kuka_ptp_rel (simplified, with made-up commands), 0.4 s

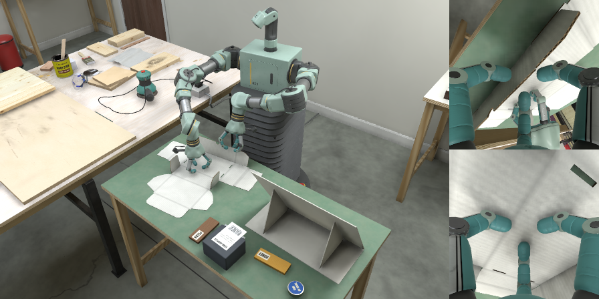R joints 97 11 -122 63 -86 75 23, 608 -77 1, 1 7 -100, -100 0 -1, 37, tips 0 -26 131, 22 14 129, -23 13 132. L joints 102 17 -110 119 -137 90 148, 469 29 62, 38 -1 -92, 35 93 14, 37, tips 0 27 132, 23 -13 133, -23 -13 132. Torso joints 283. Base. Camera 1721 837 1236, -65 -44 -62, -53 85 -4

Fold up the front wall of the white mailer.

R: PTP_REL {A1 -0.81, A2 -0.47, A3 0.01, A4 -1.51, A5 0.17, A6 0.13, A7 -0.94}
R: GRIP(37.5)
R: SET_index({index_x 1.6, index_y -1.4, index_z 2.2})
L: PTP_REL {A1 -1.92, A2 0.53, A3 1.40, A4 -5.30, A5 -4.24, A6 2.30, A7 8.55}
